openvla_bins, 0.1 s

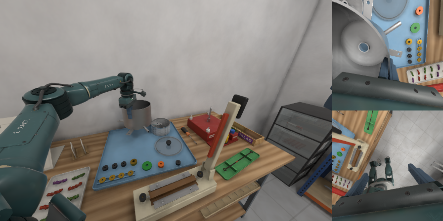R 318 -2 148, 0 91 42, 91 18 -38, 110. L -204 34 637, 0 92 40, -16 40 -90, 2. Base. Head 25 25. Camera 1367, 0 -91 -42

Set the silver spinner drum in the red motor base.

128 128 128 128 128 128 255 139 120 125 128 122 124 0 128 128 128 128 128
